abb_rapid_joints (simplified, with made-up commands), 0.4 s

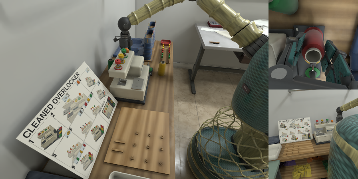R joints 128 36 32 81 -52 -68 45, 859 -376 93, -1 0 -100, -41 -91 0, 47. Torso joints 470. Base. Camera 750 582 617, 4 -75 -66, -100 -5 0
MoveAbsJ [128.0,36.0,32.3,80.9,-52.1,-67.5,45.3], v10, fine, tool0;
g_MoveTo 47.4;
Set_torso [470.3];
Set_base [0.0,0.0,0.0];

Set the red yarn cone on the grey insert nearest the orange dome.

MoveAbsJ [128.0,36.1,32.3,81.0,-52.0,-67.4,45.3], v10, fine, tool0;
g_MoveTo 66.4;
